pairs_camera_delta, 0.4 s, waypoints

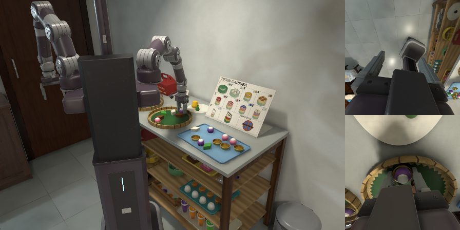R 69 -30 1842, 2 90 43, 66 31 -69, 51. L -703 -115 1502, 3 90 42, 90 -21 38, 94. Base. Camera 790, -3 -90 -43

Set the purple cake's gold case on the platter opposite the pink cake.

R: position x=+0 y=+0 z=+0 rotation rx=+0.0 ry=-0.5 rz=-0.4 grip=+12 | L: position x=+0 y=+0 z=+0 rotation rx=+0.1 ry=+0.2 rz=+0.3 | base forward=+0 left=+0 turn_left=+0.0
